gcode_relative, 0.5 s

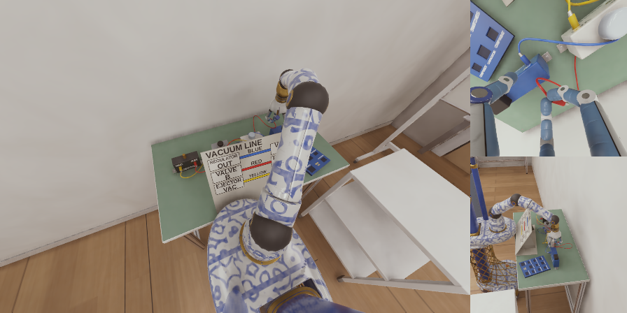R 553 -326 129, 11 -1 -99, 91 41 10, 37, tips 0 -63 147, 8 1 138, -8 0 138. Base. Head -22 54. Camera 8 124 717, 55 -22 -81, -37 -93 0

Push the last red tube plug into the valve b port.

G91 G1 X-96.0 Y-71.7 Z-42.5 A2.2 B-1.3 C-18.4 S22.8
